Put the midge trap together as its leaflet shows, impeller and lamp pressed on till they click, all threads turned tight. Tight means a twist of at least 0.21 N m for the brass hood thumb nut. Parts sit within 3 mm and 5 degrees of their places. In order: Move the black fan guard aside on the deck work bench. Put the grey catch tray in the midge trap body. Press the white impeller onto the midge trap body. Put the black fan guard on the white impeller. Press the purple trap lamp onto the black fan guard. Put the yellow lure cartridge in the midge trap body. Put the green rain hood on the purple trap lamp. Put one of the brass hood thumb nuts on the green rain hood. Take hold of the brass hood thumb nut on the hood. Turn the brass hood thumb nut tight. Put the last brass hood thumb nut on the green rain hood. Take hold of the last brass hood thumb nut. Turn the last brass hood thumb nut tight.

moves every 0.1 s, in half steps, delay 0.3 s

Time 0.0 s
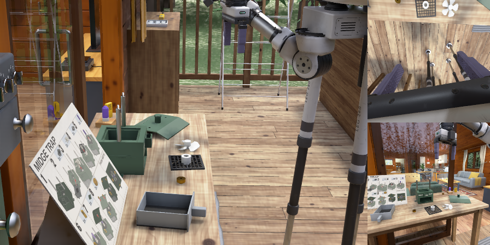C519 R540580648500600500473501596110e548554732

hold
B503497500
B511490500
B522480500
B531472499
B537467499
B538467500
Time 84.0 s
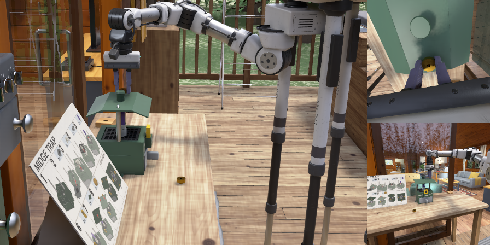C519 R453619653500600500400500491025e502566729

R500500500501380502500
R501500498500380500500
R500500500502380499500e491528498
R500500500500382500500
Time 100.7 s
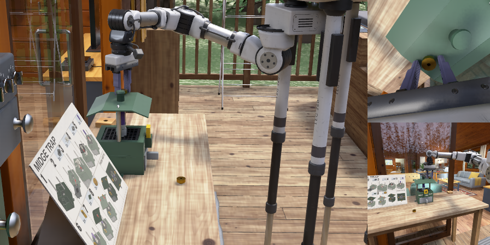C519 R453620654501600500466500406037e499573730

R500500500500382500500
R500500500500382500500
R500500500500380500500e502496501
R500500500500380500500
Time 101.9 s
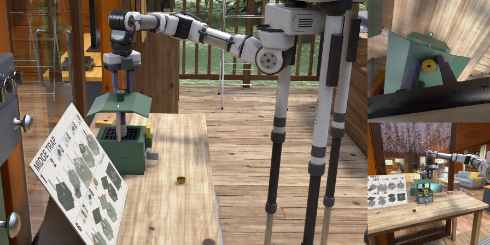C519 R453620654500600500571500570037e498578730

R501498502501390502463
R500500500500434500500
R500502500500488500500
R500500500500548500500
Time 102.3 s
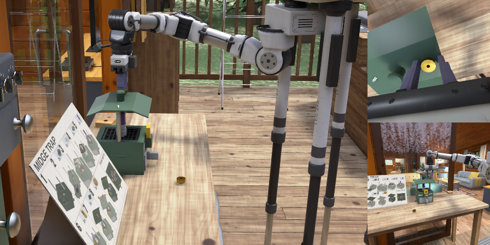C519 R453620654500600499490501600037e498578730

R499500502502596499500
R498500501500616500500
R498500501500620500500
R499500502500622500500
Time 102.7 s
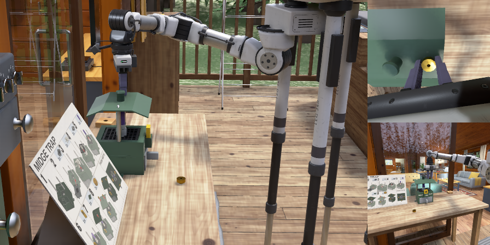C519 R453620653500600499497501600025e499577730

R499500502500622500500
R498500501500620500500
R498500501500620500500
R498500501500622500500
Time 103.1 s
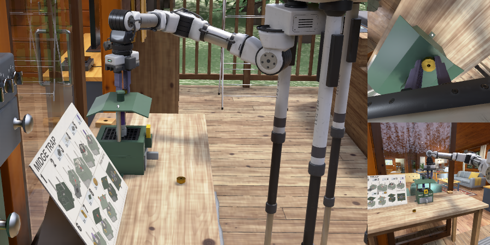C519 R453620653500600500576500565025e500572730

R498502501500622500500e512466497
R498502501500620500500e508478498
R498502501500620500500e500500500
R498502501500620500500
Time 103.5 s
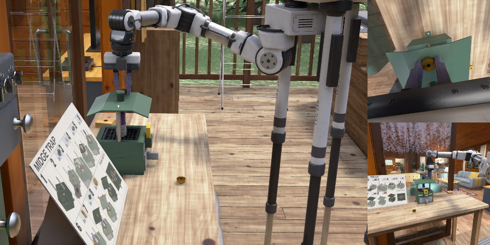C519 R453620654500600500598500481025e502566729

R498502501500620500500e499506502
R498502501500620500500
R498502501500620500500e504492501
R498502501500620500500e499508502
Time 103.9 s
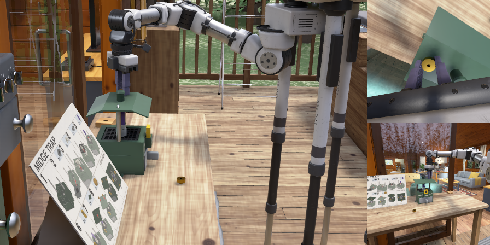C519 R453620654500600501547500412025e502566729

R498502501500620500500
R498502501500620500500e502496501
R498502501500620500500e499506502
R498502501500620500500
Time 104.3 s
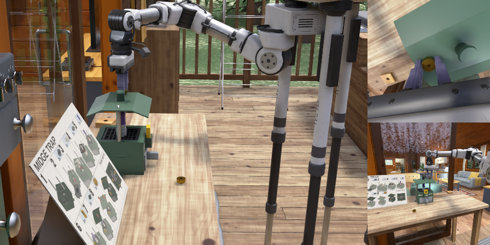C519 R453620653501600500459501409025e502565729

R498502501500610500500
R498502501500568500500
R498502501500526500500
hold
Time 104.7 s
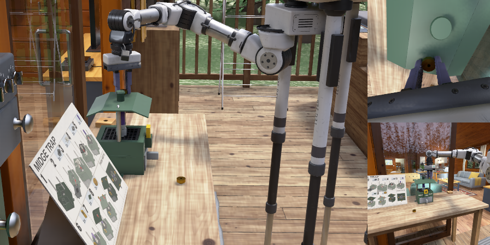C519 R453620653501600500403501474025e502564729

hold
R498502501500496500512
R498502501500486500500
R498500501501446502500
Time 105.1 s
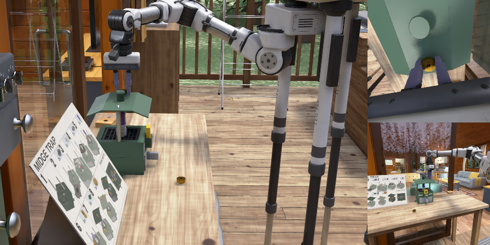C519 R453620653501600500400501495025e503563729

R500500500500404500500e491528507
R502500499500384500500
R500500500500380500500
R500500500500382500500
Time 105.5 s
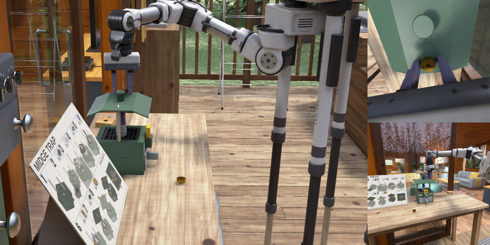C519 R453620654500600500405500468037e502566729

R500500500500382500500
R500500500500380500500
R500500500500380500500
R500500500501382502500
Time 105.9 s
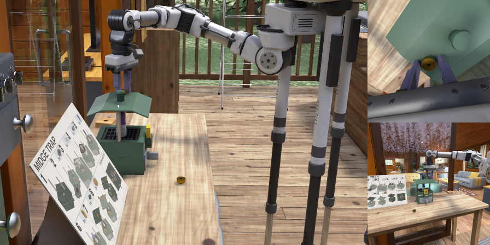C519 R453620654501600500466500406037e500571730

R501502502501382502500
R500500500500380500500
R498500501500380500500
R500500500500382500500e498508499
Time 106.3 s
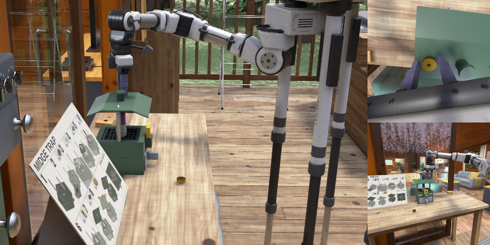C519 R453620654500600500552500415037e499575730

R500500500500382500500e502492499
R500500500500380500500
R500500500500380500500
R500502500500382500500
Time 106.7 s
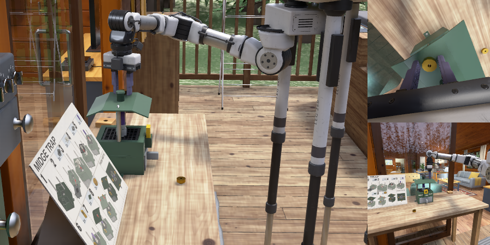C519 R453620654500600500599500488037e499577730

R500500500501382502500e502488501
R500500500501380502500
R500498500500380500500
R500502500502382499500
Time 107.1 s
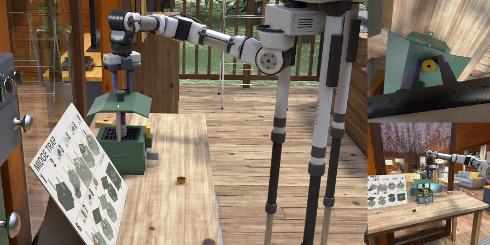C519 R453620654500600500571500570037e498577730

R500502500502390499463e504486499
R502500499500432500500
R500498500500488500500
R500500500500550500500
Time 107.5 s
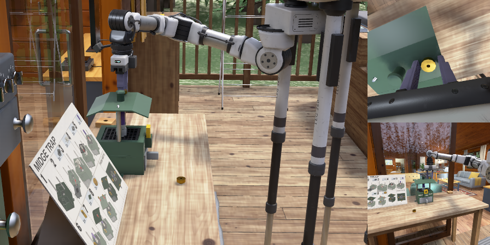C519 R453620654500600500490500600037e498577730

R500500500500596500500e506476500
R501500502500616500500
R500500500500618500500
R500500500500620500500
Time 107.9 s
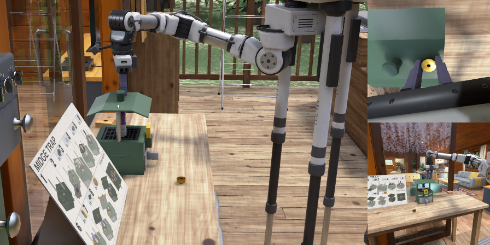C519 R453620653500600500497500600025e499574730

R500500500498620501500
R500500500498618501500
R500500500500618500500
R498500501500620500500e506486498
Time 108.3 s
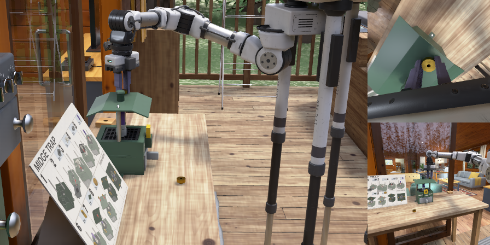C519 R453620654500600500576500565025e501569730

R498500501500620500500e500500500
R498502501500620500500
R498502501500620500500e498504501
R498502501500618500500e499506502
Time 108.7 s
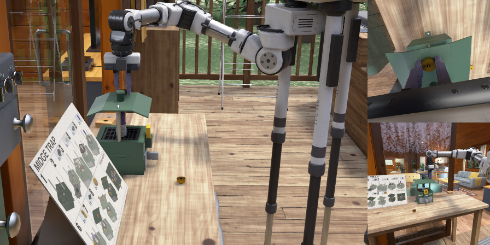C519 R453620654500600501595500470025e502566729

R498502501500618500500
R498502501500620500500e500502500
R500500500500500500500e500500500
hold
